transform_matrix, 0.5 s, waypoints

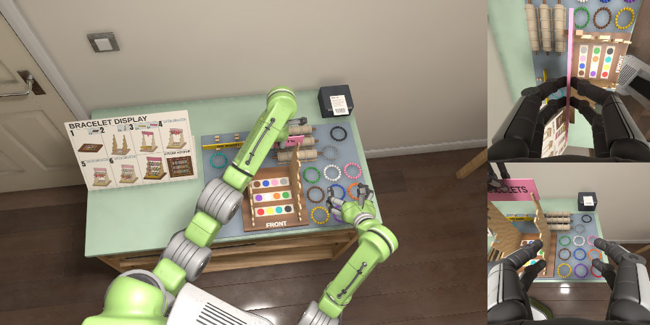R 579 -217 303, 69 33 -64, 44 -90 1, 78, tips 19 -47 147, 18 47 147, -18 47 146, -18 -47 147. L 684 47 299, 7 4 -100, -90 -43 -8, 0, tips 18 7 145, 18 -6 146, -18 -7 146, -18 7 146. Base. Camera 67 -51 1474, 40 13 -91, 32 -95 1
right matrix: 0.570 0.439 0.694 0.579 0.290 -0.898 0.330 -0.217 0.769 0.013 -0.640 0.303; gripper: 0.078; thumb: 0.019 -0.047 0.147; index: 0.018 0.047 0.147; middle: -0.018 0.047 0.146; ring: -0.018 -0.047 0.147
left matrix: 0.435 -0.897 0.070 0.684 -0.900 -0.434 0.036 0.047 -0.002 -0.079 -0.997 0.299; gripper: 0.000; thumb: 0.018 0.007 0.145; index: 0.018 -0.006 0.146; middle: -0.018 -0.007 0.146; ring: -0.018 0.007 0.146
base: 0.000 0.000 0.000

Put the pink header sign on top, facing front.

right matrix: 0.570 0.439 0.694 0.580 0.290 -0.898 0.330 -0.216 0.768 0.013 -0.640 0.303; gripper: 0.079; middle: -0.018 0.048 0.146
left matrix: 0.435 -0.898 0.061 0.684 -0.900 -0.434 0.033 0.046 -0.003 -0.069 -0.998 0.290; thumb: 0.018 -0.013 0.134; index: 0.018 0.023 0.128; middle: -0.018 0.023 0.127; ring: -0.018 -0.024 0.126
